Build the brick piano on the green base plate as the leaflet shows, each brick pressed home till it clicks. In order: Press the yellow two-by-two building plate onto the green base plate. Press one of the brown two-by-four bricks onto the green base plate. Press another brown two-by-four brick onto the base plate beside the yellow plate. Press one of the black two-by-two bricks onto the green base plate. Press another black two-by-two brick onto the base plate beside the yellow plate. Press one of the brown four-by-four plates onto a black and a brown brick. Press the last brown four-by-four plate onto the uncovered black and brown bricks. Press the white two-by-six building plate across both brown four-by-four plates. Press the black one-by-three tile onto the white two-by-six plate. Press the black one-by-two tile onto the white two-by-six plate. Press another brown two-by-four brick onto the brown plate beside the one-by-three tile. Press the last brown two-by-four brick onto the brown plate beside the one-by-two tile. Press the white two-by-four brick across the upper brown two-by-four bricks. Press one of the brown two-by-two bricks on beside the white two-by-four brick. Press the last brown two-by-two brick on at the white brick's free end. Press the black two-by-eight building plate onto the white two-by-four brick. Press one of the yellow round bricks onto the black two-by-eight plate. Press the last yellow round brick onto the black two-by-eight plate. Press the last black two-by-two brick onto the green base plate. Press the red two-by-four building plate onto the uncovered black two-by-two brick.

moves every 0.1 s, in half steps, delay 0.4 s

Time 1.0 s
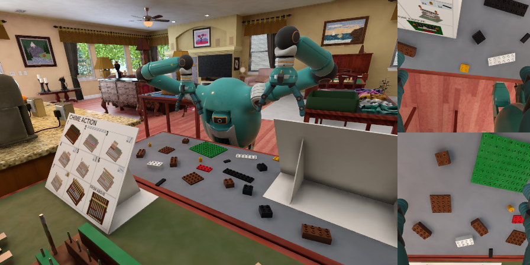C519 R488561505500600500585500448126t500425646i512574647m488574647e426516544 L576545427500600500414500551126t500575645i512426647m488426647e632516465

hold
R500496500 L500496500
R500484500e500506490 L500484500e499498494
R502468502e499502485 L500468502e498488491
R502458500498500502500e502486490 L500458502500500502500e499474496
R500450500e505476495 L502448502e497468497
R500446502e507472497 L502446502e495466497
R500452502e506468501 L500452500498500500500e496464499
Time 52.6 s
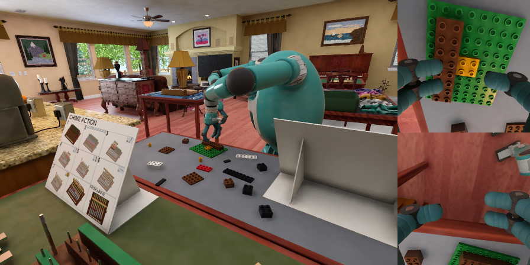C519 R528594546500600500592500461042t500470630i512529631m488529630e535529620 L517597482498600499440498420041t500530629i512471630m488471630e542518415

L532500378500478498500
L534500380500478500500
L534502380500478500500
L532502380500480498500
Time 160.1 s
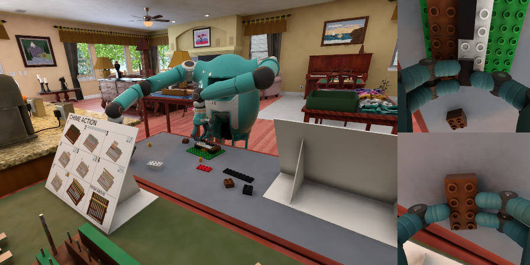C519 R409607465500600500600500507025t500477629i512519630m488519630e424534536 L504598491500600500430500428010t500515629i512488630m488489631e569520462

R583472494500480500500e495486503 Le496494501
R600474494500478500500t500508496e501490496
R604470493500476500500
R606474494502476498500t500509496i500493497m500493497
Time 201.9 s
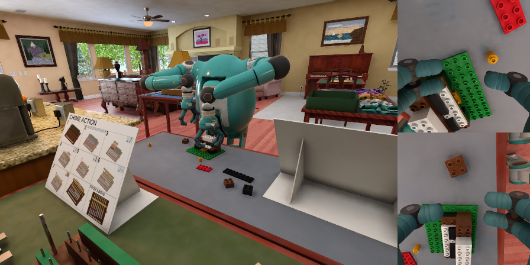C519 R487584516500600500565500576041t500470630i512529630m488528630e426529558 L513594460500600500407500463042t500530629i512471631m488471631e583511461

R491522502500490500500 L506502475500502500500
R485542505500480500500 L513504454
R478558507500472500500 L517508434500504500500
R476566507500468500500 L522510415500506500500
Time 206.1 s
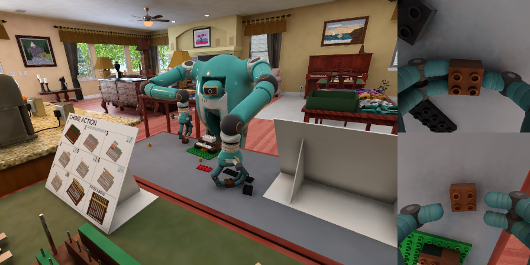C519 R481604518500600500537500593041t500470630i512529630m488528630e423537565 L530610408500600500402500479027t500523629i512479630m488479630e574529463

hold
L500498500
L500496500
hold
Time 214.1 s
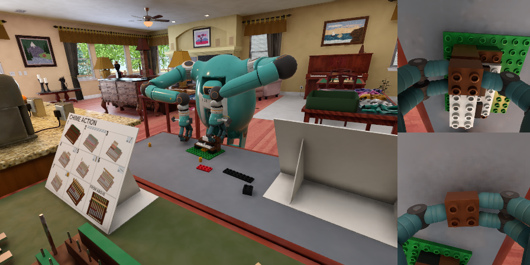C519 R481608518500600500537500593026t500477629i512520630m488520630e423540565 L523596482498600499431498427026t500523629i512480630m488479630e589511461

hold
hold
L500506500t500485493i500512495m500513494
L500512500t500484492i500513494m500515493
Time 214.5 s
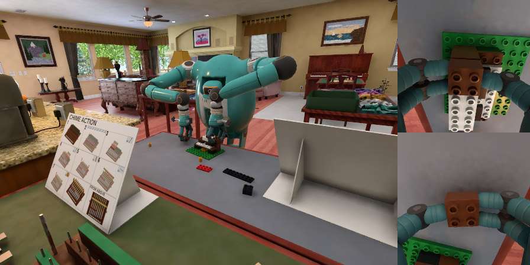C519 R481608518500600500537500593026t500477629i512520630m488520630e423540565 L523597482498600499432498427026t500523629i512480630m488479630e589511461

L500516500t500483492i500514494
L500518500500500500500
L500518500t500483492
L502520500
hold
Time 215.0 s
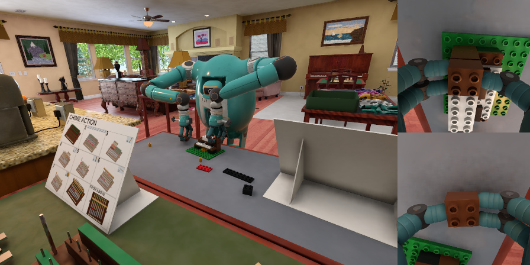C519 R481608519500600499537500593026t500477629i512520630m488520630e424540565 L523598482498600499432498427026t500522629i512480630m488479630e589512461

hold
hold
hold
L500512500
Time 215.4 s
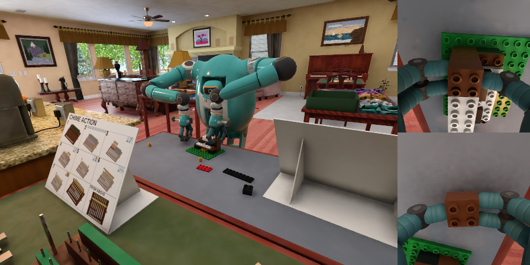C519 R481608519500600500537500593026t500477629i512520630m488520630e424540565 L523598482497600499432497427026t500523628i512480629m488479629e589512461

L500506500t500487494i500511496m500512496
L500502500t500495498i500504499m500504499
L500498500t500501500i500499500m500499500
Lt500502500i500498500m500498500
L500500500t500503500i500497500m500497500
Lt500503500i500497500m500497500
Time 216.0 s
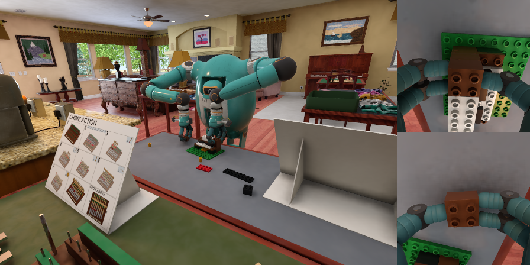C519 R481608518500600500537500593026t500477629i512520630m488520630e423540565 L523598482498600499432498427026t500523629i512480629m488479630e589512461

hold
Li500498500m500498500
Li500498500m500498500
R500500500 L500498500
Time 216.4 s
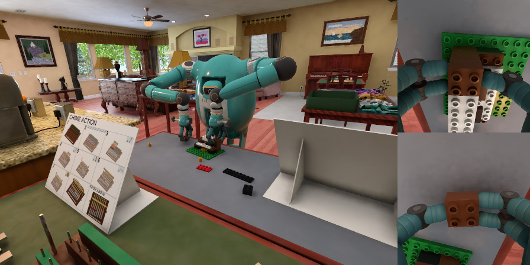C519 R481607518500600499537500593026t500477629i512520630m488520630e423540565 L523598482498600499432497427033t500526629i512477630m488476630e589512461

R502490500500502500500 L500490500i500498501
R502478498500506500500 L500480500t500503501i500497501m500497501
R512464491500512500500 L501468496
R529454480500518500500 L504464491
R552452463500522498500t500509497i500491496m500491496 L509478469m500499500
R565454451502526498500 L514496446e524488503
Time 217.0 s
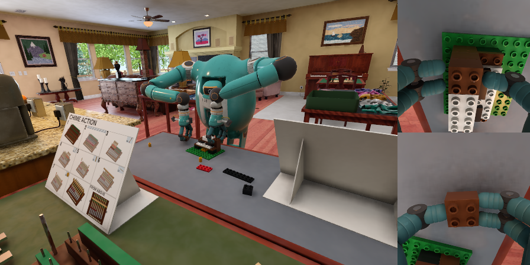C519 R481606518500600499538501593026t500477629i512520630m488520630e423538565 L523596482497600499432497427037t500528629i512473630m488474630e590510461

R570458446500526500500 L520510422502498498500e528494502
R567462448500526500500 L524514405
R555474459500522498500 L527518400
R540486470498514500500 L526516397
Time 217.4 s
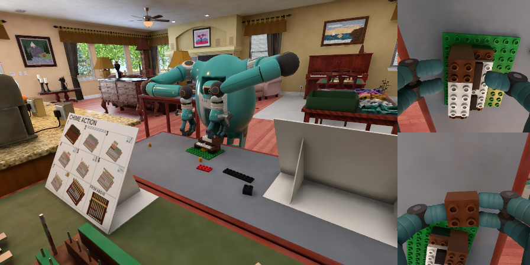C519 R489596512501600499551500586026t500477629i512520630m488520630e431535554 L524590477498600499432497427042t500530630i512472631m488471631e594507462

R522502483498510500500 L525518399498498498500
R510514492 L525518399
R502512498500502498500 L525518401
L524516403500500500500
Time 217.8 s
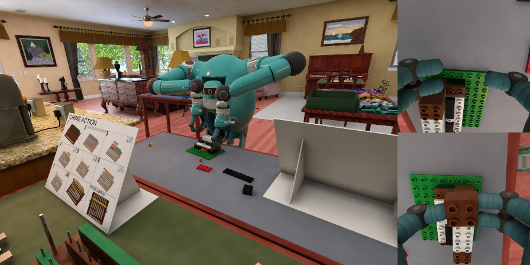C519 R503589502501600500565500576026t500476629i512520630m488520630e442533544 L530593456498600500433499426042t500531630i512471631m488471631e600508462

L521518419
L516524440498498500500
L508524465498498500500
L503522486
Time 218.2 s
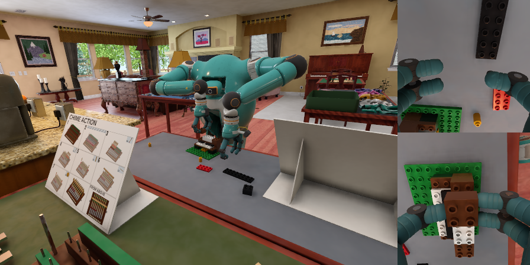C519 R505590500501600499568500573026t500476629i512520630m488520630e443535543 L536597434500600500433500425042t500531630i512471631m488471631e599512462

L500514498
hold
hold
L500500500
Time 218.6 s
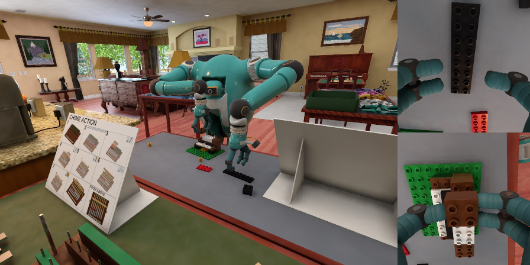C519 R505590500501600499568500573026t500476629i512520630m488520630e443535543 L539602423500600500434500425042t500531630i512471631m488471631e596516461

R500502500
R500506500500502502500
R500510500
R500510500500502502500
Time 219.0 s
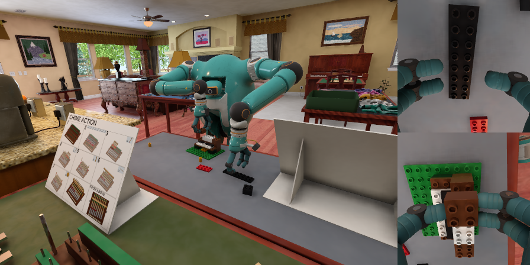C519 R505590501501600499568500573026t500476629i512520630m488520630e443535543 L539603423500600500434500425042t500531630i512471631m488471631e596517461

R500510500
R500512500
R500512500
R500510498
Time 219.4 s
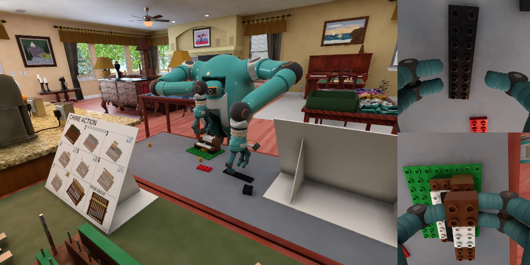C519 R505592501500600499569501572026t500476629i512520630m488520630e443535543 L539603423500600500434500425042t500531630i512471631m488471631e596517461

R500510498
R500512500
R500512500
R502510498
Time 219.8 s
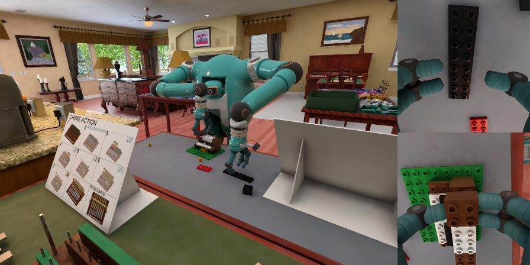C519 R505595500500600499569501572026t500476629i512520630m488520630e444537543 L539603423500600500434500425042t500531630i512471631m488471631e596517461

R502508498
R500508500
hold
Ri500492497m500492497
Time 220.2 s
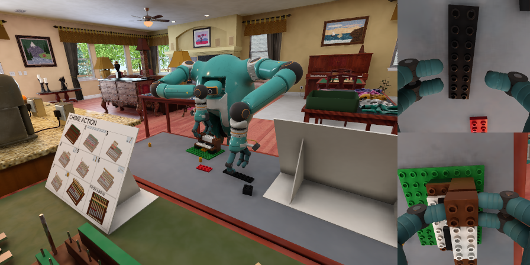C519 R505597500500600499569501572026t500476629i512520630m488520630e444538544 L539603423500600500434500425042t500531630i512471631m488471631e596517461

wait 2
R500508500t500512495i500491496m500491496
R500514500t500516492i500487494m500487494
R500516500t500517492
R500518500
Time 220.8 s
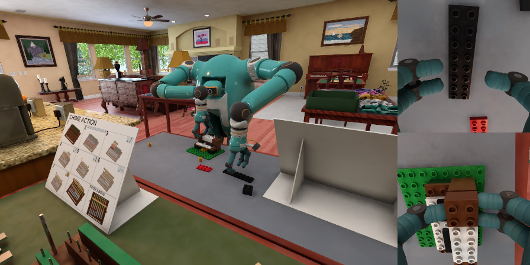C519 R505598500500600499569501572026t500476629i512520629m488520629e444538544 L539603423500600500434500425042t500531630i512471631m488471631e596517461

R500516500
R500518500
hold
hold
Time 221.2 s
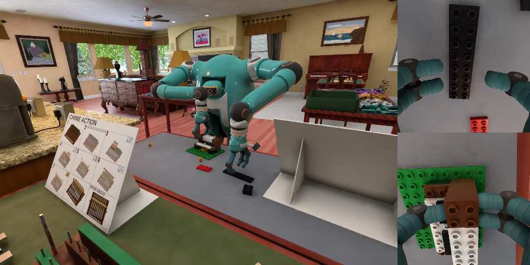C519 R505599500500600499569501572026t500477628i512520629m488520629e444539544 L539603423500600500434500425042t500531630i512471631m488471631e596517461

R500512500
R500506500t500513494i500489496m500489496
R500502500t500504498i500496499m500496499
R500500500t500499500i500501500m500501500
R500500500t500498500i500502500m500502500
Rt500497500i500503500m500503500
R500500500t500497500i500503500m500503500
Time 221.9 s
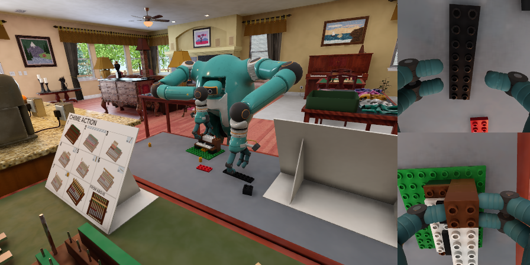C519 R505599500500600499569501572026t500477628i512520629m488520629e444539544 L539603423500600500434500425042t500531630i512471631m488471631e596517461

hold
Ri500503500m500503500
Rt500500501i500502501m500503501
R500498500t500500501i500502501
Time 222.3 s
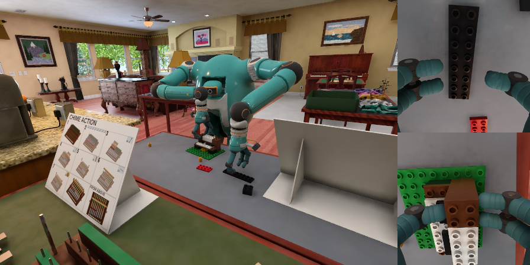C519 R505599500500600499569501572032t500474628i512523629m488522629e444539544 L539603423500600500434500425042t500531630i512471631m488471631e596517461

R500490500
R500478500t500504501i500497501m500497501
R500466500t500505499i500498500m500498500
R494460501500498500500t500503500i500498500m500497500
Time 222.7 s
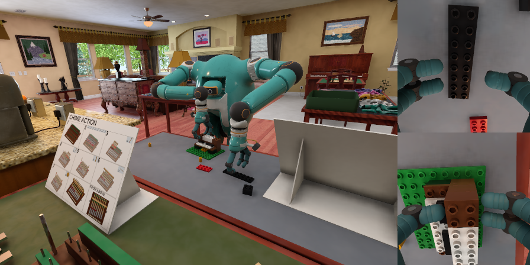C519 R505598500500600499569501572037t500472629i512526630m488526630e444539544 L539603423500600500434500425042t500531630i512471631m488471631e596517461

R479468503500496500500t500503498i500497499m500497499
R458484505500496500500t500507497i500494498m500494498
R431500507500494500500t500499500i500499500m500499500
R410510508502494500500t500497502m500501501
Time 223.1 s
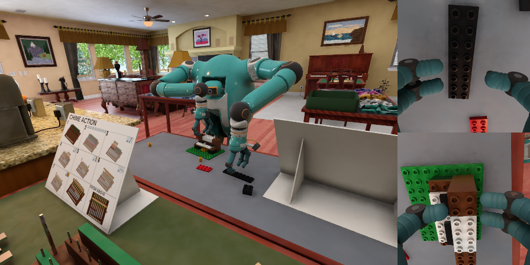C519 R505592500500600499569501573031t500476629i512524630m488524630e443535543 L539603423500600500434500425042t500531630i512471631m488471631e596517461

R393514510502492500500t500496502
R383516510500490500500
R378514511500490500500i500501501
R376516511502490500500
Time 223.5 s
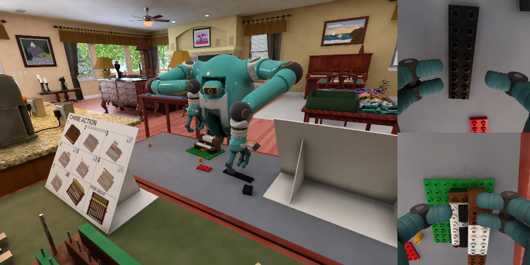C519 R490590501500600499566501575027t500477629i512521630m488521630e434533550 L539603423500600500434500425042t500531630i512471631m488471631e596517461

R376516511500490500500
R380516512500490500500
R384514512500492500500
R393516510500492502500
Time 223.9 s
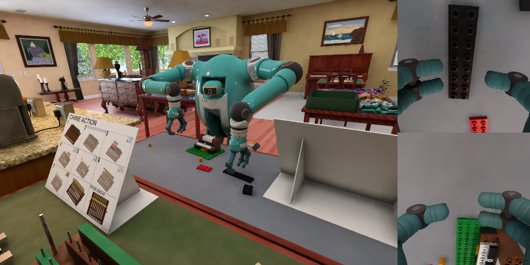C519 R464594504500600500560500580030t500476629i512523631m488522630e421532565 L539603423500600500434500425042t500531630i512471631m488471631e596517461

R416522507502492502500
R443528505502494500500
R470528503500496500500
R490524500
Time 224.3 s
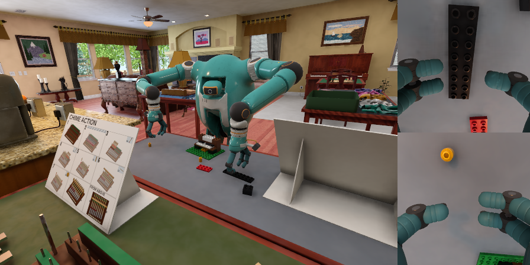C519 R438597506500600499554500584030t500476629i512523631m488522630e414530576 L539603423500600500434500425042t500531630i512471631m488471631e596517461

R500514500
hold
hold
hold
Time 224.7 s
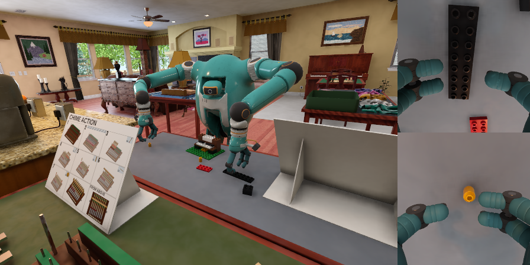C519 R430603507501600500551500586030t500476629i512523631m488522630e414532578 L539603423500600500434500425042t500531630i512471631m488471631e596517461

L503502503
L507506504
L507516504
L504526501
L502532500
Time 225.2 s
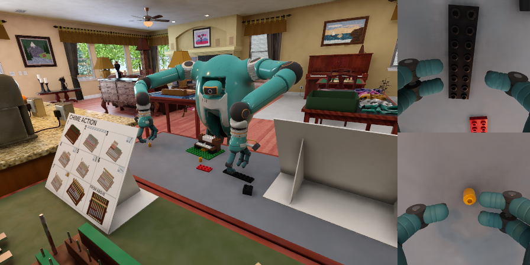C519 R430603507500600500551500586030t500476629i512523631m488522630e414533579 L539603423500600500434500425042t500531630i512471631m488471631e596517461

L500532500e490510500
L500524500
L500514500
hold
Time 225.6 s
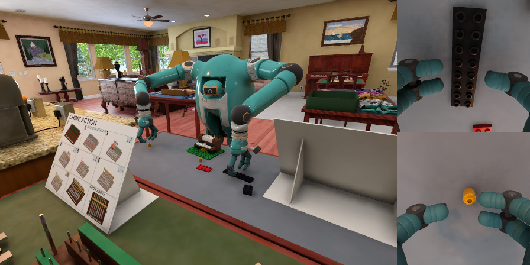C519 R430603507500600500551500586030t500476629i512523631m488522630e414533579 L540608424500600500434500425042t500531630i512471631m488471631e596519462

hold
Lt500495500i500504500m500504500
Lt500494500m500505500
Li500505500
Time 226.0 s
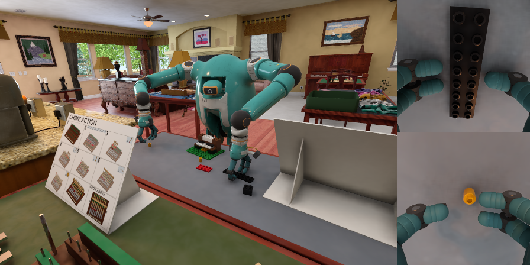C519 R430603507500600500551500586030t500476629i512523631m488522630e414532579 L540611424500600499434500425042t500531630i512471630m488471630e595520462

Li500504501m500505501
Li500504501m500504501
Lt500498501i500504501m500504501
Lt500497500i500504500m500505500
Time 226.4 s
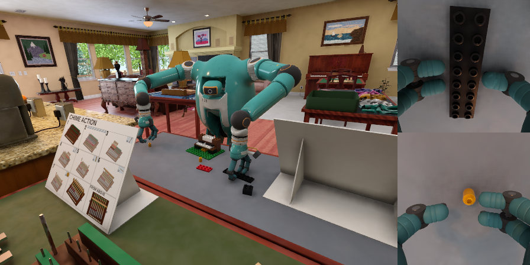C519 R430603507500600500551500586030t500476629i512523631m488522630e414533579 L540611424500600500434500425034t500526629i512475630m488475630e595520462

Lt500501500i500504500m500500501
Lt500500499i500501500m500501500
Lt500496498i500503499m500504499
Lt500491497i500506498m500506498
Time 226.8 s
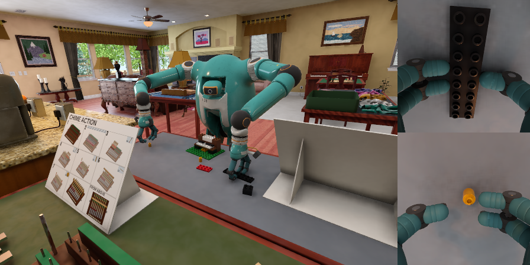C519 R430603507500600500551500586030t500476629i512523631m488522630e414533579 L540611424500600500434500425029t500524629i512479630m488479630e595520462

L500506500t500490496i500507497m500507497
Lt500490496i500508497m500508497
Lt500490497
Li500508498
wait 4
L502504500
L502502500
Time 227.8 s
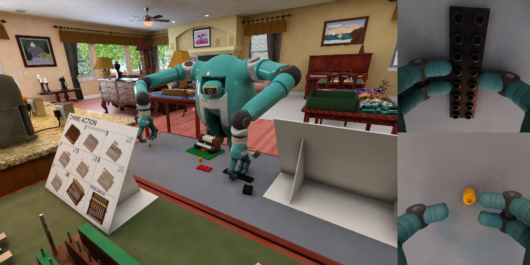C519 R430603507500600500551500586030t500476629i512523631m488522630e414533579 L540611423500600500434499425026t500523629i512480630m488480630e595520462

L502500500
L500496502
L499488504
L498480508
L489472528
L480468553
L472468576500502500500
R500502500 L467466589
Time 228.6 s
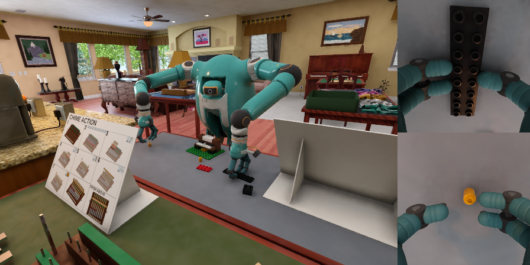C519 R430603507500600500551500586030t500476629i512523631m488522630e414533579 L540609424500600500434500425025t500523630i512481630m488481630e596518461

L466466595502502498500
L466466595
L464470596
L464470596500502500500
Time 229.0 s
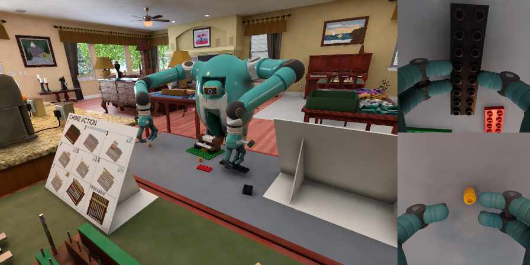C519 R430603507500600500551500586030t500476629i512523631m488522630e414532579 L535602437500600499433499425025t500523630i512481630m488481630e598512462

L464472596e466482498
L466474597502502498500
L466476595502502498500
L467478591
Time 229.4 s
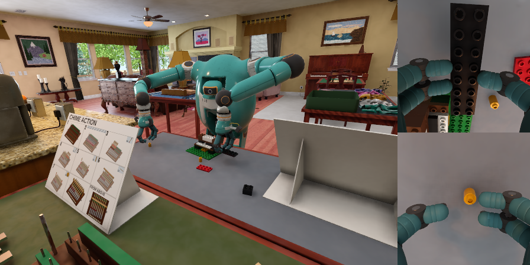C519 R430603507500600500551500586030t500476629i512523631m488522630e414533578 L527595458500600500433500426025t500523630i512481630m488481630e595509461

L472484576
L479494557t500490494i500508496m500507498
L488506534
L495514513
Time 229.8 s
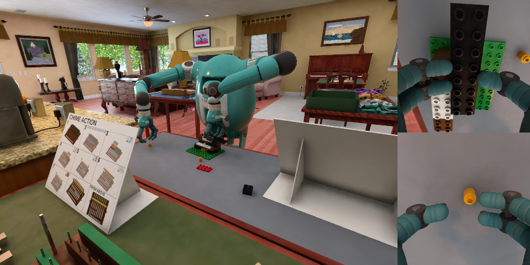C519 R430603507500600500551500586030t500476629i512523631m488522630e414533578 L519589479500600500432500427025t500523630i512481630m488481630e584506461

L499512504502502500500
L500506500
L500502498500500500500
hold
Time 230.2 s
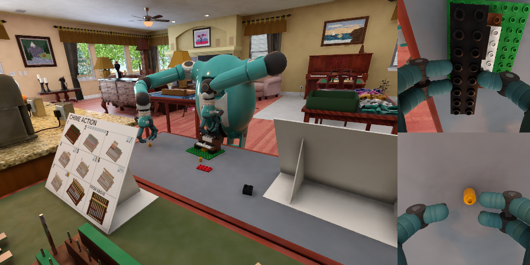C519 R430603507500600500551500586030t500476629i512523631m488522630e414533578 L514588490500600500432500427025t500523630i512481630m488481630e578507461

L500500500
R502502502
R505504507
R505510507
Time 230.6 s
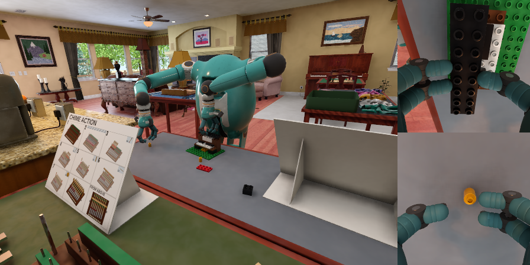C519 R430603507500600500551500586030t500476629i512523631m488522630e414533578 L514590490500600500431500427025t500523630i512481630m488481630e578508461

R503518505
R502524502
R502526500
R500522500
R500514500
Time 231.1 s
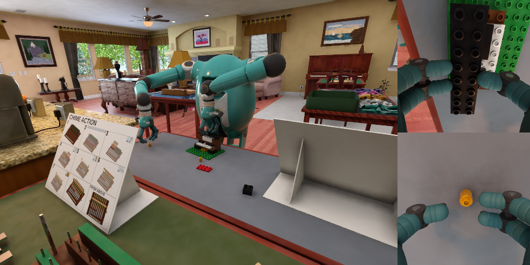C519 R431605508500600500551500586030t500476629i512523631m488522630e414534579 L514590490500600500431500427025t500523630i512481630m488481630e578508461

R500506500
hold
Rt500505500i500496500m500496500
Rt500506500i500495500m500495500
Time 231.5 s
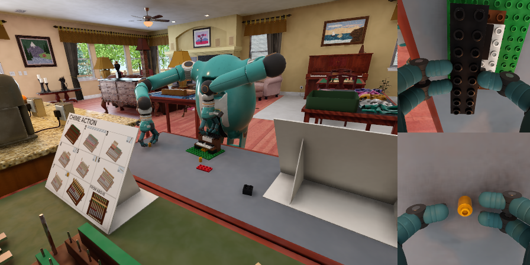C519 R431610508500600500551500586030t500476629i512523631m488522630e415536579 L514590490500600500431500427025t500523630i512481630m488481630e578508461

Ri500495500m500495500
Rt500503500i500495500m500495500
Rt500502500i500495500m500495500
Rt500502500i500495500m500495500
Rt500503500i500495500m500495500
